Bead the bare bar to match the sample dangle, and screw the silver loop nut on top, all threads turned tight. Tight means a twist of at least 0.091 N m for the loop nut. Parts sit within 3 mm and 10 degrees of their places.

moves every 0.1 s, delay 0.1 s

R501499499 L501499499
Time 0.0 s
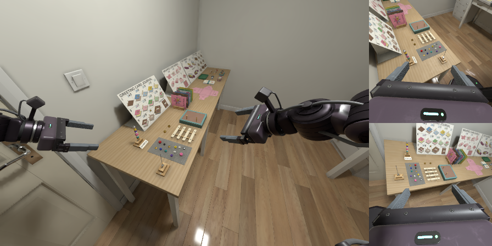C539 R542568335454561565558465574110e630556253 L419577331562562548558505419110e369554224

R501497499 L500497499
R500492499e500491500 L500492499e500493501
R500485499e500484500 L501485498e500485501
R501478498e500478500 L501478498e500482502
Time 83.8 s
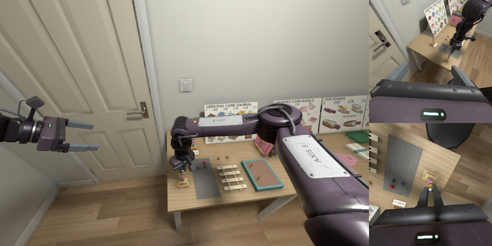C539 R499645335500600500411500455013e566550314 L420577330562562548558505419110e370553223

R502499499500529500500
R502499499500510500500
hold
hold
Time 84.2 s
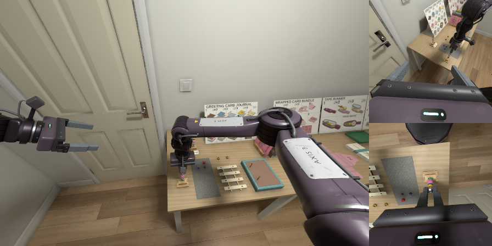C539 R499645335499600499401499489013e567553314 L420577330562562548558505419110e370553223

R501499499500500500510
R501499499500500500508
hold
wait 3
R502500499501488500500
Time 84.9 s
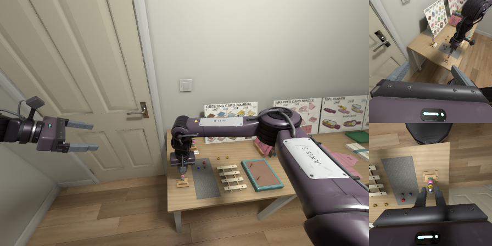C539 R499645335499600499401499489021e567553314 L420577330562562548558505419110e370553223

R502500499501466500500
R501499499500452500500e494487501
R500499499500448500500
R501499499500447500500
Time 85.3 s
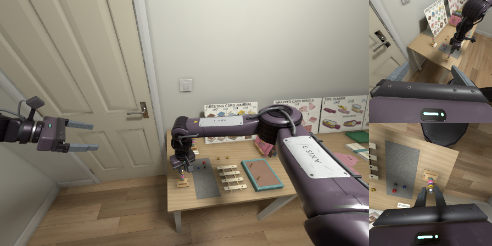C539 R500645335500600500415499448021e566550314 L420577330562562548558505419110e370553223

R501500498500447500500
R501499499500448500500e492485499
R502499499500448500500
R501499499500447500500
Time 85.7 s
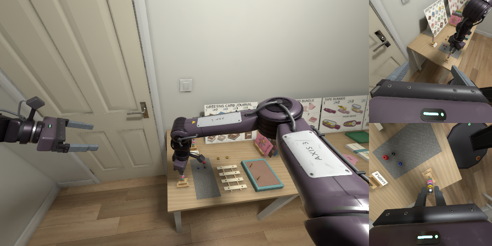C539 R499645335500600499479499402021e563544314 L420577330562562548558505419110e370553223

R501499499500447501500e492487499
R501499499500447501500
R501499499501448500500e489486498
R501500499501447500500
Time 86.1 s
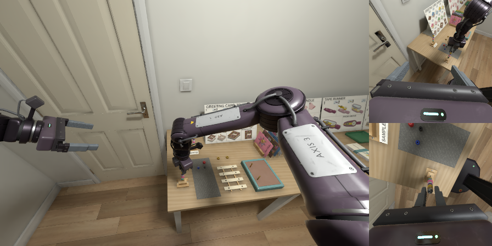C539 R500645335500600499557499418021e560538313 L420577330562562548558505419110e370553223

R501499500500447501500
R501499499500448500500e495493498
R501499499500448500500e498501500
R501499499500448500500e499503501
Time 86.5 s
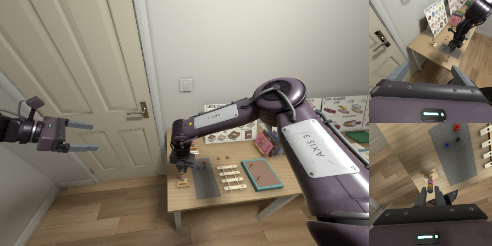C539 R500645335501600500599499485021e557532312 L420577330562562548558505419110e370553223

R502500499500447501500e498500500
R502500499500447501500e499501500
R501499499501448500500e500503501
R500499499501447500500e498502501
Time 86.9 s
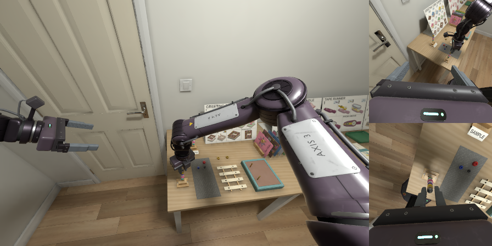C539 R500645335500600500579500561021e557532312 L420577330562562548558505419110e370553223

R501500499500447500500e499500500
R502499499500448500500e498500500
R501499499500447500500e499501500
R501499499500447500500e498501500
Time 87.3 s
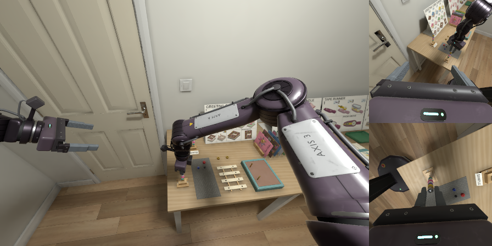C539 R500645335500600501510499599021e558533312 L420577330562562548558505419110e370553223

R501499499500447500500e498500500
R501499499500448501500e499503501
R501500499500448500500
R502500499500460500500
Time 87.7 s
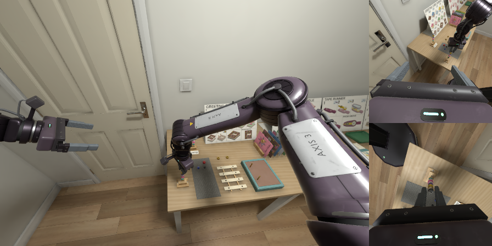C539 R499645335500600500434499575021e558533312 L420577330562562548558505419110e370553223

R501499499500481500500
R501499499500495500500
hold
R501499499500501500479
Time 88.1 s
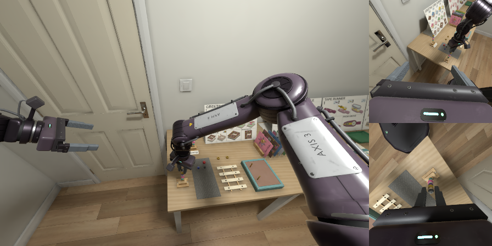C539 R500645335500600500411500546021e556530312 L420577330562562548558505419110e370553223

hold
hold
hold
hold
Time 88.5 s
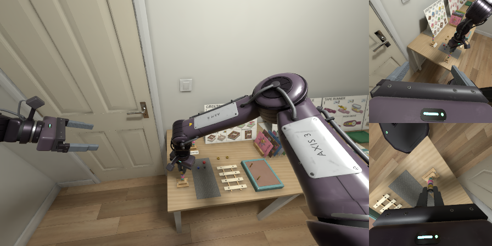C539 R499645335500600500412500547013e556530312 L420577330562562548558505419110e370553223

hold
R502500499500504500500
R502500499500511500500
R501500500500524500500
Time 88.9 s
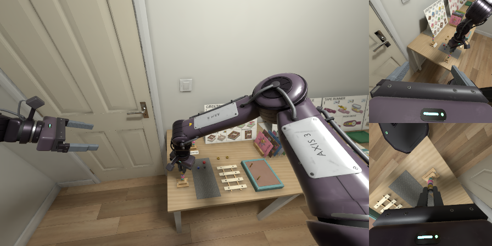C539 R499645335500600500413500549013e556530312 L420577330562562548558505419110e370553223

R501500500500539500500
R502500499500549500500
R502500499500551500500
R502500499500551500500
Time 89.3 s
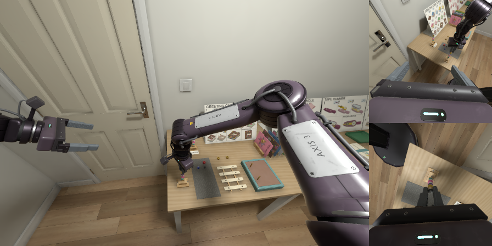C539 R499645335500600500451500587013e559535313 L420577330562562548558505419110e370553223

R501500499500551500500
R501500499500552500500
R501500499500552500500
R502500499500551500500
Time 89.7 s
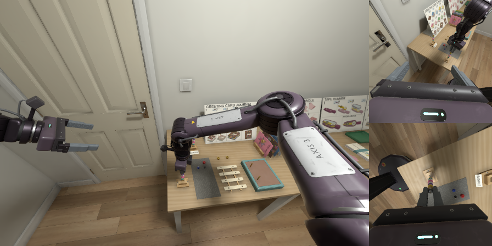C539 R499645335500600500527500596013e563542314 L420577330562562548558505419110e370553223

R502500499500551500500
R502500499500551499500e500511501
R501500499500551499500e496502501
R501500499500551499500 Le500503504
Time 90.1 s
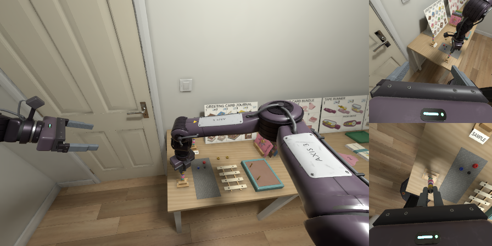C539 R500645335500600500588500548013e565548314 L420577330562562548558505419110e370553223

R501500499500552499500e497499501
R502500499500552500500e496498500 Le500506505
R502500499500551499500e495498500
R502500499500551499500e498502501
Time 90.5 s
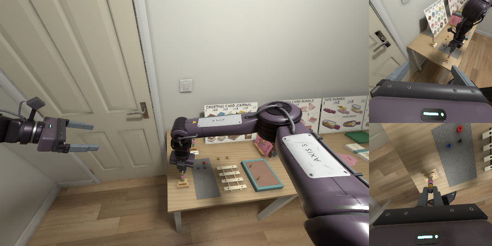C539 R499645335500600500596500471013e565548314 L420577330562562548558505419110e370553223

R501500499500551499500e496499500 Le500499503
R502500499500551500500e497500500
R502500498500551500500e499500500
R501500499500552500500e496503500
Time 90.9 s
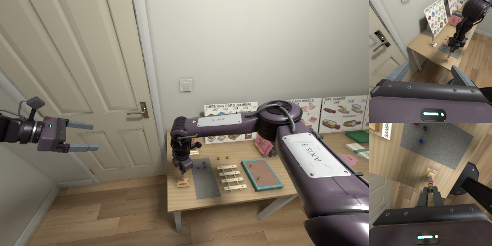C539 R499645335500600500547500412013e565548314 L420577330562562548558505419110e370553223

R501500499499551499500e497503501
R501500499499551500500e496501500
R502500499500551500500e498501500
R502500498500551500500e499502500
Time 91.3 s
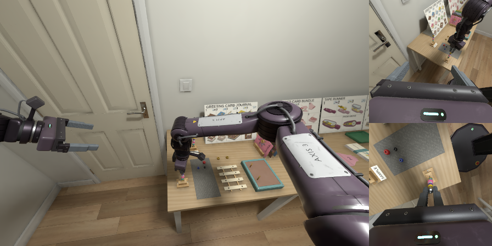C539 R499645335500600499470499405013e565548314 L420577330562562548558505419110e370553223

R501500499500552500500
R501500499500552500500e501510501
R502500499499551500500
R502499499499539500500
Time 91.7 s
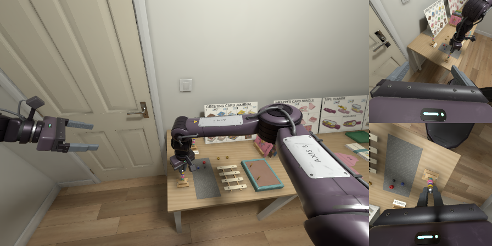C539 R499645335499600500411500455013e566551314 L420577330562562548558505419110e370553223

R502499499500519500500
hold
hold
R501500499500500499510
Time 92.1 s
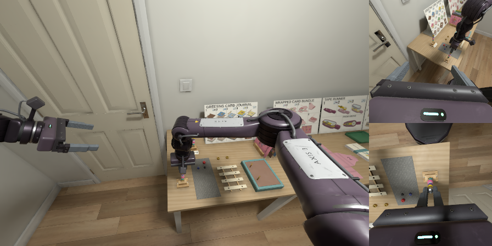C539 R500645335499600500401499490013e567553314 L420577330562562548558505419110e370553223

R501500499500500499508
hold
hold
hold
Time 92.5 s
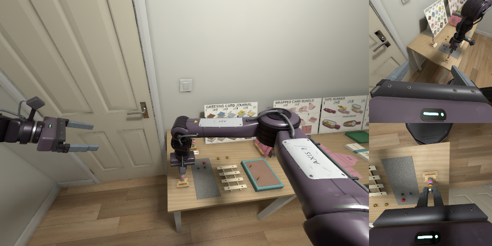C539 R499645335500600500401500490013e567553314 L420577330562562548558505419110e370553223

hold
R501499499500496500500
R501499499500477500500
R501499499500457501500e495489500
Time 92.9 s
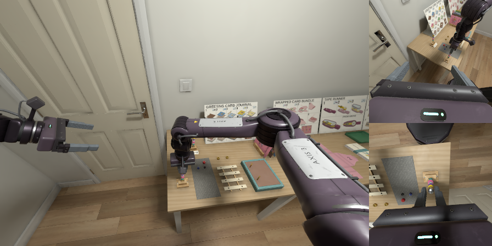C539 R500646335500600499401500487021e566553314 L420577330562562548558505419110e370553223

R501499499500449501500 Le500505505
R501499499501448500500
R501499499501447500500e492486500
R501499499500447500500
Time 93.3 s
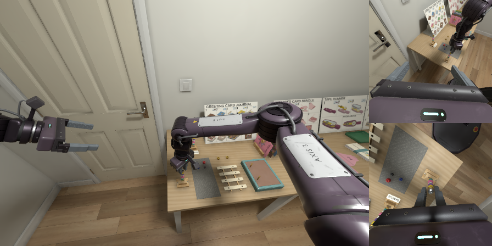C539 R500645335500600500434500425021e565548314 L420577330562562548558505419110e370553223

R501499499500448500500
R501499499500447500500e491486499
R501499499500447500500
R501499499500448500500
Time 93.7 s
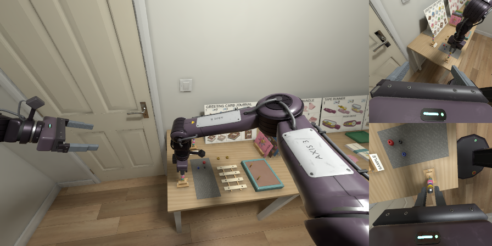C539 R499645335501600500510499400021e562542314 L420577330562562548558505419110e370553223

R501500499500448501500e490487498
R502500499500447501500
R502499498500447500500
R501499499500448500500e492493498
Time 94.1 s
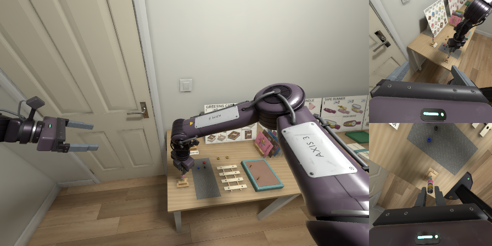C539 R500645335500600499579499439021e559535313 L420577330562562548558505419110e370553223

R501499500500448501500e498500500
R501500499501447501500e498500500
R502499499501447500500e498501500
R501499499500447500500
